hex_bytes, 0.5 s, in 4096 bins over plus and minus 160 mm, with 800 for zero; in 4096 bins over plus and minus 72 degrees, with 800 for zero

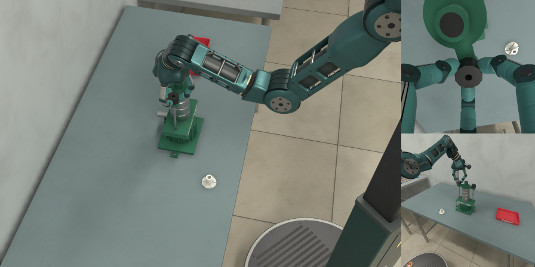R -79 1111 984, 1 100 0, 55 -1 -83, 25, tips 0 -20 151, 18 10 151, -18 10 151. Base. Camera 1363, 0 79 61, 100 0 0

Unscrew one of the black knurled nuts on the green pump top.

8028038027FB7FE722CCA8006598E99ED91E97562391696A800800800
